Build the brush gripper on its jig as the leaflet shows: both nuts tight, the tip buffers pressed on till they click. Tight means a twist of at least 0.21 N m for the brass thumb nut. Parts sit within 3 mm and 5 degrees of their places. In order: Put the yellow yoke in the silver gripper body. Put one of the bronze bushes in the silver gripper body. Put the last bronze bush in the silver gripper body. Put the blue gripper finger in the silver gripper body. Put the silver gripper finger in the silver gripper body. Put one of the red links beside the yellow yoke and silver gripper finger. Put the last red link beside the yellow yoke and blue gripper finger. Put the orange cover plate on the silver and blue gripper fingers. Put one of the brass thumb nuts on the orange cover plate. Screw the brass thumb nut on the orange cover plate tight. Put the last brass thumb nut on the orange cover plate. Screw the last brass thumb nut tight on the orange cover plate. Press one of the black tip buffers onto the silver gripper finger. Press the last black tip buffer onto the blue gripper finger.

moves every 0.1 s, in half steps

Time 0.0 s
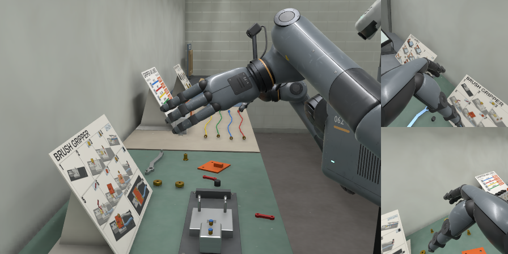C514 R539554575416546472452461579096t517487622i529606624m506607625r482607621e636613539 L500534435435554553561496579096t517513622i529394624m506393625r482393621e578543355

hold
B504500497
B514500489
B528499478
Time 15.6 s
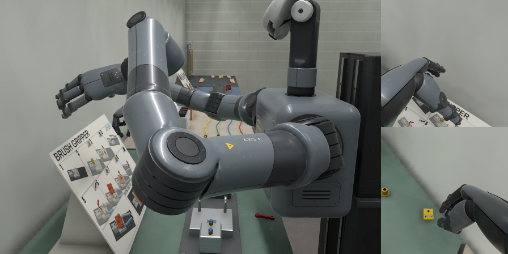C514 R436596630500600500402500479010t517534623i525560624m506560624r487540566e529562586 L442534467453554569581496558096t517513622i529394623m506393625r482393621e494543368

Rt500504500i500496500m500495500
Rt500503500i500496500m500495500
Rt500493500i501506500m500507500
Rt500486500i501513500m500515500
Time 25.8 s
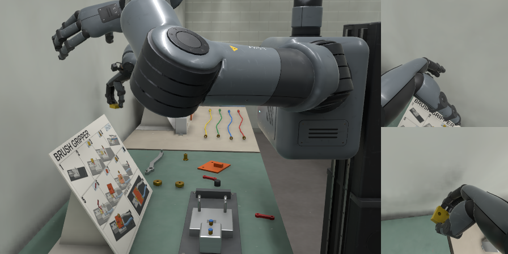C514 R430564625501600500429500570033t517522623i526571624m506571624r487542557e534534587 L443502467453555570581496558096t517513622i529394623m506393625r482393621e495511368

B459500500
B449500501
B445500501
B446500500
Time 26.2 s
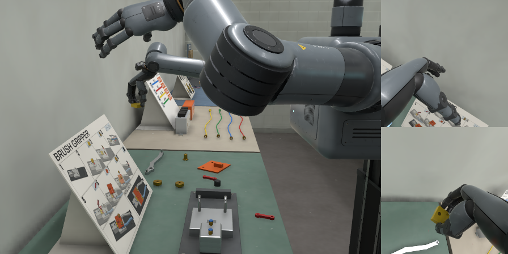C514 R454563624500600500429500571033t517522623i526571624m506571624r487542557e554534586 L468501466453554570582496558096t517513622i529394623m506393625r482393621e515511367

B453500500
B466500500
B482500501
hold
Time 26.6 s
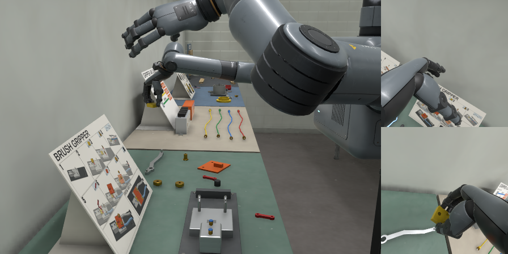C514 R466563624499600500429500570033t517522623i526571624m506571624r487542557e570534586 L480501466453554569581497558096t517513622i529394623m506393625r482393621e530511367

hold
hold
hold
hold
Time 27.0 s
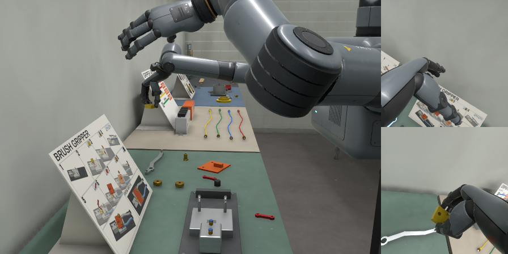C514 R465563624500600500429500570033t517522623i526571624m506571624r487542557e569534586 L478501466453555569581496558096t517513622i529394623m506393625r482393621e531511367

B500500500 E503502
E520510
E545524
E565534
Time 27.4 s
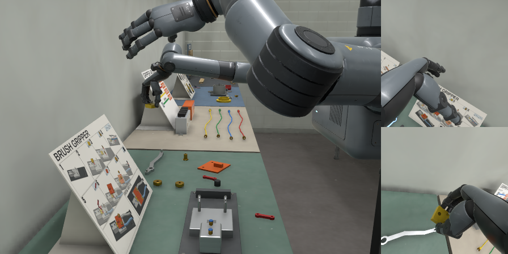C514 R465563624500600500429500570033t517522623i526571624m506571624r487542557e569534586 L478501466453555569581496558096t517513622i529394623m506393625r482393621e531511367

E565534
E545523
hold
hold
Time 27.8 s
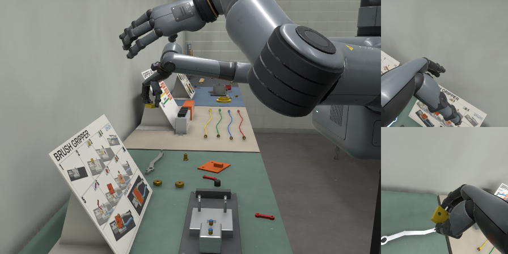C514 R465563624500600500429500570033t517522623i526571624m506571624r487542557e569534586 L479501466453554569581496558096t517513622i529394623m506393625r482393621e531511367

hold
hold
hold
hold
R503506484503498503500
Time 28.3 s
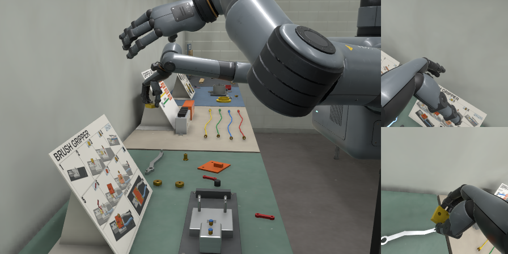C514 R465563623500600500429499570033t517522623i526571624m506571624r487542557e569534586 L479501466453554569581496558096t517513622i529394623m506393625r482393621e531511367

R506514467505498509500
R509524449509498514500
R512530433512496517500
R514536413513494519500
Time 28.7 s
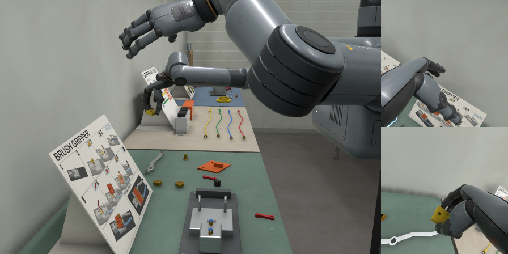C514 R466569611489599508428487568033t517522623i526571624m506571624r487542557e578538588 L479501466453554569581496558096t517513622i529394623m506393625r482393621e531511367

R515536403511492522500
R517532396511490522500
R519524395509490520500
R518522393506488517500e529532493
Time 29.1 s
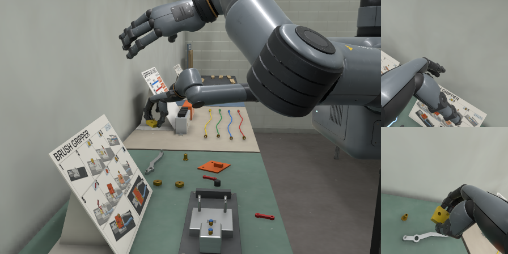C514 R469575589473595514426470560033t517522623i526571624m506571624r487542557e588545587 L479501466453554569581496558096t517513622i529394623m506393625r482393621e531511367

R518522393504486513500e520528491
R520520395504486511500e515528489
R523520396501484508500e513528487
R525522397499484503500e507526489
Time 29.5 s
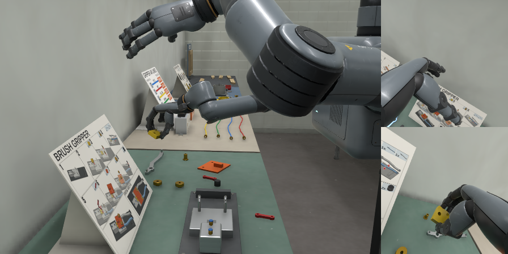C514 R473580566465593513422463551033t517522623i526571624m506571624r487542557e592551585 L479501466453554569581496558096t517513622i529394623m506393625r482393621e531511367

R527520396498482501500e503524489
R528518398497482499500e501522489
R530520398497482499500e498522488
R533520401497482499500
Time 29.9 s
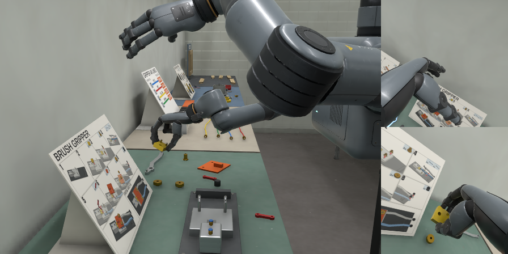C514 R480585544464593508416464541033t517522623i526571624m506571624r487542557e592556582 L479501466453554569581496558096t517513622i529394623m506393625r482393621e531511367

R537520400497480497500
R540520403496480495500
R540520403496482495500e491524484
R544520402498482492500e483524480
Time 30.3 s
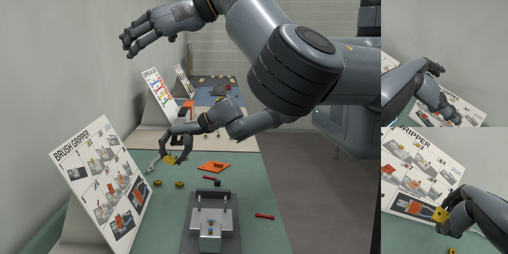C514 R488590522466594501410467530033t517522623i526571624m506571624r487542557e591562578 L479501466453554569581496558096t517513622i529394623m506393625r482393621e531511367

R544518404496484489500e479528475
R545518405497486484500e474534471
R548518407497486484500e469536464
R549518406498486482500e467538458
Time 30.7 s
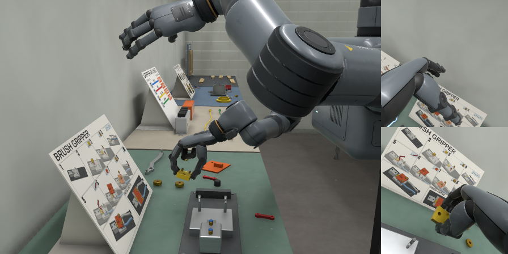C514 R498594502477597496405478521033t517522623i526571624m506571624r487542557e586569572 L479501466453555569581496558096t517513622i529394623m506393625r482393621e531511367

R549518406500488479500e462538449
R552522407501490479500e459540440
R551526410503490478500e460538435
R544528423506492479500e466532440
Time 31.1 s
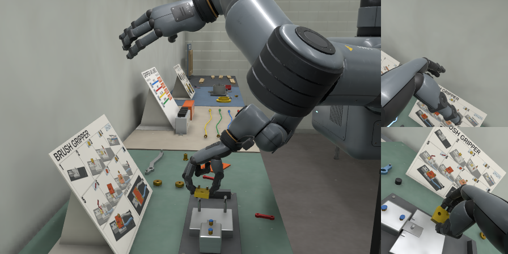C514 R509599482492600497401493514033t517522623i526571624m506571624r487542557e577578560 L479501466453554569581496558096t517513622i529394623m506393625r482393621e531511367

R535532438507494483500
R521534462505496488500
R510530484
R503518497
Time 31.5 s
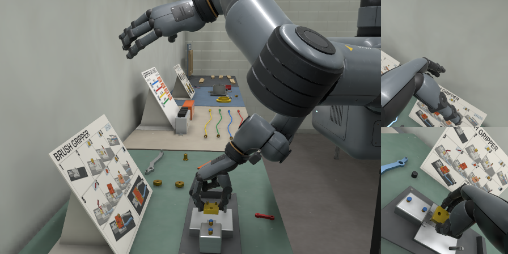C514 R514606476499600500401499512033t517522623i526571624m506571624r487542557e574582552 L479501466453554569581496558096t517513622i529394623m506393625r482393621e531511367

R500506500
hold
hold
hold
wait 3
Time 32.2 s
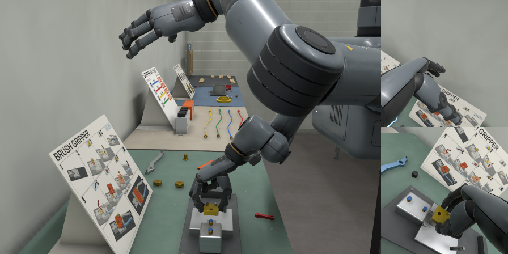C514 R513607476499600500401499512033t517522623i526571624m506571624r487542557e575582552 L479501466453554569581496558096t517513622i529394623m506393625r482393621e531511367

hold
R501500502
hold
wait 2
R500506500501498497500
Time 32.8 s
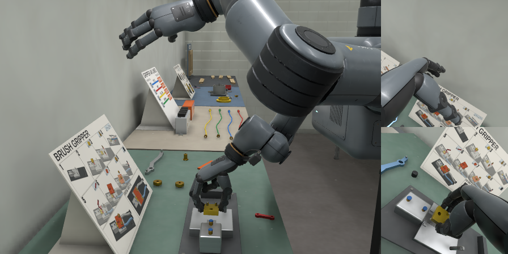C514 R514607476499600500401500511033t517522623i526571624m506571624r487542557e575582553 L479501466453554569581496558096t517513622i529394623m506393625r482393621e531511367

R500514500501496497500
R500516500501496497500
R500514500
R500508500499498498500
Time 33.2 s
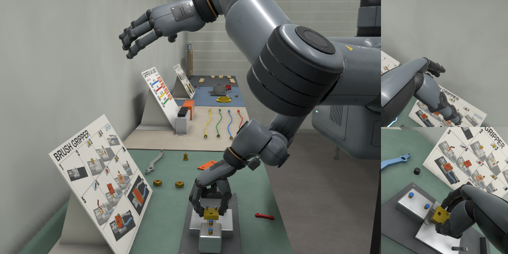C514 R513610476501600500400501509033t517522623i526571624m506571624r487542557e575582553 L479501466453554569581496558096t517513622i529394623m506393625r482393621e531511367

hold
hold
R500502500499500503500
R500504500499500504500
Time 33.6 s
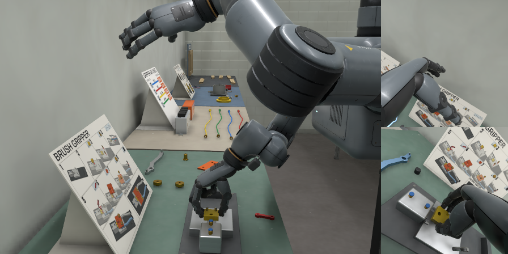C514 R513611476501600500400501509033t517522623i526571624m506571624r487542557e576581553 L479501466453554569581496558096t517513622i529394623m506393625r482393621e531511367

hold
R502502499
R502504499
R500504500
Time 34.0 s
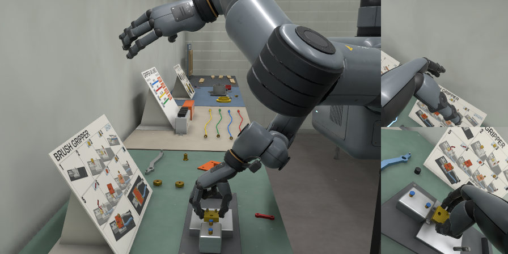C514 R514611476500600500400500509033t517522623i526571624m506571624r487542557e576581554 L479501466453554569581496558096t517513622i529394623m506393625r482393621e531511367

R500504500
R500504500
R500506500
R500506500
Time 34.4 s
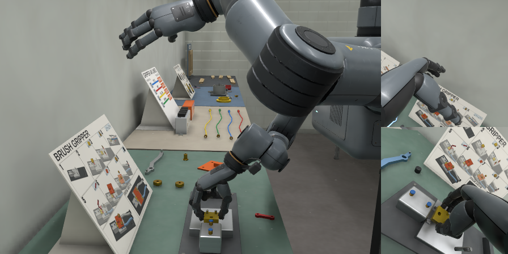C514 R514613476500600500400500509033t517522623i526571624m506571624r487542557e577581554 L479501466453554569581496558096t517513622i529394623m506393625r482393621e531511367

R500508500
R500510500
R500510500
R500508500
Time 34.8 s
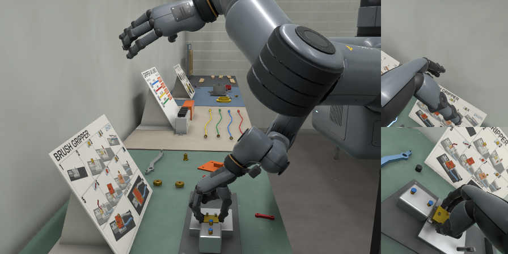C514 R513615476500600500400500508033t517522623i526571624m506571624r487542557e577582554 L479501466453554569581496558096t517513622i529394623m506393625r482393621e531511367

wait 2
R500498500
Rt502514497i500493499m500493498r500501500
Rt501505500i500498500m500498500
Rt500499500i500501500m500501500r500499500
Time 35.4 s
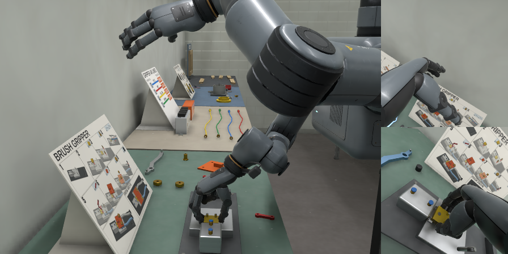C514 R514615476500600500400500508034t517521623i526571624m506571625r486543557e577582554 L479501466453554569581496558096t517513622i529394623m506393625r482393621e531511367

Rt500499500i500501500m500501500r500499500
Rt500499500i500502500m500502500
Rt500498500i500502500m500502500
Rt500497500i500503500m500503500
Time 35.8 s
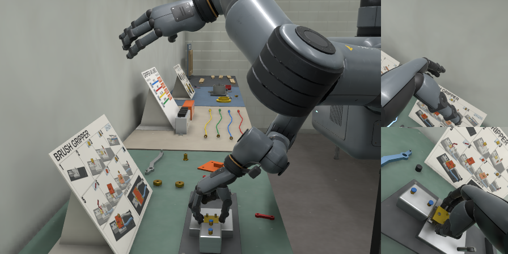C514 R513615476500600500400500508039t517518624i526574625m506574625r487542557e577582554 L479501466453554569581496558096t517513622i529394623m506393625r482393621e531511367

Ri500501500
Rt500499500i500501500m500502500r500499504
Ri500501500r500499505
Rm500501500r500498506
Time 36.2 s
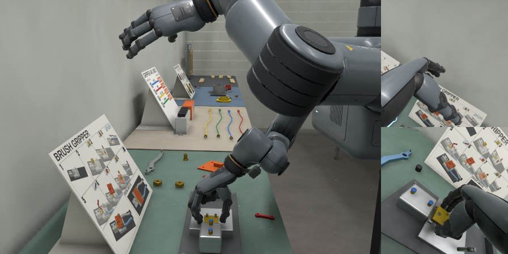C514 R513615476500600500400500508043t517517623i526575625m506576625r487541561e577582554 L479501466453554569581496558096t517513622i529394623m506393625r482393621e531511367

Ri500501500r500500506
hold
hold
R500482500r500500501
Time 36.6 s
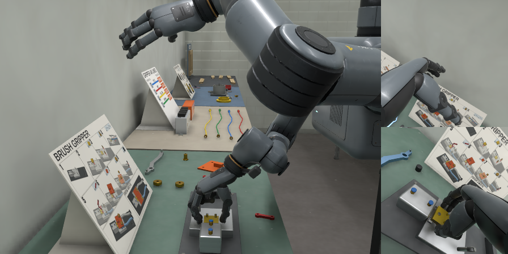C514 R514615476500600500400500509043t517517624i526576625m506576625r487541566e577582554 L479501466453554569581496558096t517513622i529394623m506393625r482393621e531511367

R501462502t500503500i500498500m500497500e488494502
R496444514498502507500t500505500i500495500m500495500e492488515
R492438532494502513500t500505500m500495500e507482534
R484450562493502517500t500504500i500495500m500495500
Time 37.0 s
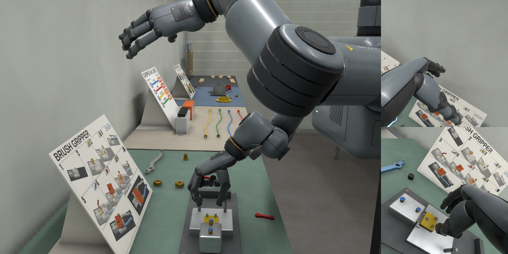C514 R512603480493600497401494509034t517521624i526572625m506571625r487540566e577579557 L479501465453554570581496558096t517513622i529394623m506393625r482393621e531511367

R476468588495502523500t500504500
R471486600495504525500
R468496601499504521500t501511498i500495499m500494498r500500498e563436576
R467500599502504520500t500502500i500499500m500498500r500500501e553434565
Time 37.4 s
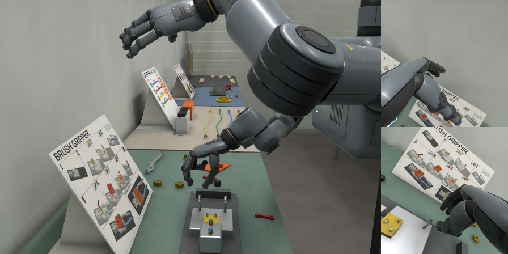C514 R505599501477597495403478512022t517528623i525567624m506566624r487540565e589568574 L479501466453554570581496558096t517513622i529394623m506393625r482393621e531511367

R464502598504506520500t500499500m500501500r500500501e545436553
R460504597505506515500
R458502598506506513500
R456502596507508508500
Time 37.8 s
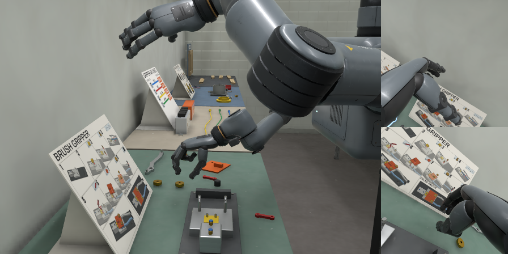C514 R496599522467594500407467514027t517525623i525568624m506569624r487540567e597555583 L479501466453554570581496558096t517513622i529394623m506393625r482393621e531511367

R452502593508508506500e502460520
R447502591508506504500
R445502589507506502500
R442502586505508503500
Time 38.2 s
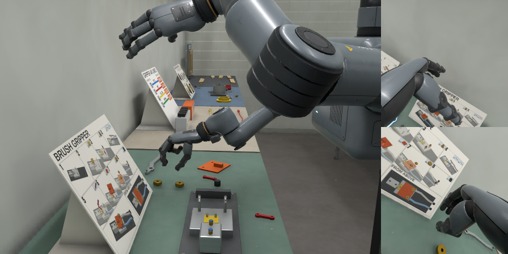C514 R485600542465594507408465517027t517525623i525568624m506569624r487540567e597548587 L479501466453554569581496558096t517513622i529394623m506393625r482393621e531511367

R439500583505508503500
R436500580504506499500e470486504
R433502579503504495500e461482504
R429500578501504491500e452484501
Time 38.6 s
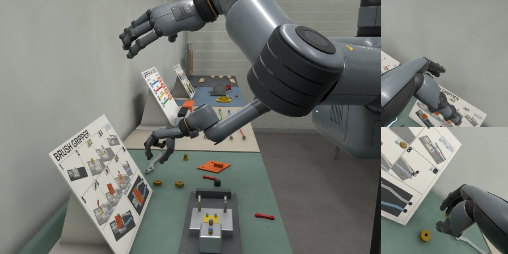C514 R471600560468594510408466520027t517525623i525568624m506569624r487540567e590545587 L479501466453554569581496558096t517513622i529394623m506393625r482393621e531511367

R426500577498504488500e442484498
R425500573496504482500
R425502573495504478500
R422506572492502475500
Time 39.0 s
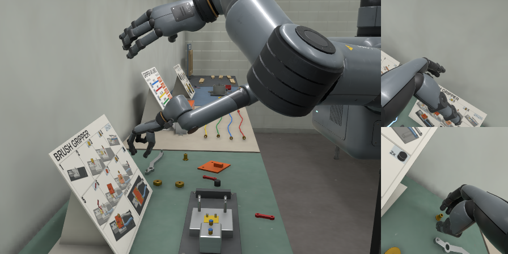C514 R455600577481598507405480524027t517525623i525568624m506569624r487540567e576541586 L479501466453554569581496558096t517513622i529394623m506393625r482393621e531511367

R423514567491502473500
R435524553492502475500
R451536537493500477500
R475538519495500485500
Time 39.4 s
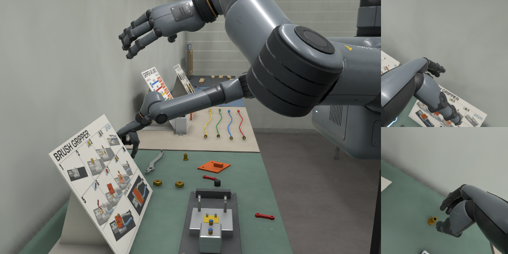C514 R443606588498600500403498526027t517525623i525568624m506569624r487540567e557541578 L478501466453555569581496558096t517513622i529394623m506393625r482393621e531511367

R493532504
R502522499
R502508499500500500500
hold
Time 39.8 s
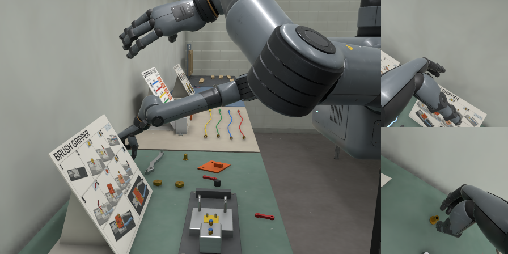C514 R443609588499600499403500526027t517525623i525568624m506569624r487540567e554543575 L479501466453554569581496558096t517513622i529394623m506393625r482393621e531511367

hold
hold
hold
R500506500
